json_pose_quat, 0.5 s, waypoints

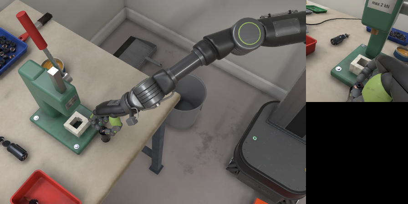R 628 -561 64, 47 7 -88, 14 -99 -1, 8, tips 19 33 97, 21 65 97, 6 50 65, -12 47 58, -26 45 53. Camera 881 -211 965, -41 -27 -87, -57 82 1
{"arm": {"position": [0.628, -0.561, 0.064], "rotation": [0.021, -0.966, -0.069, -0.247], "gripper": 0.008, "thumb": [0.019, 0.033, 0.097], "index": [0.021, 0.065, 0.097], "middle": [0.006, 0.050, 0.065], "ring": [-0.012, 0.047, 0.058], "little": [-0.026, 0.045, 0.053]}}

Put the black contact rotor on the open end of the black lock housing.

{"arm": {"position": [0.628, -0.559, 0.056], "gripper": 0.006, "thumb": [0.019, 0.034, 0.096], "index": [0.021, 0.061, 0.095], "little": [-0.026, 0.045, 0.054]}}
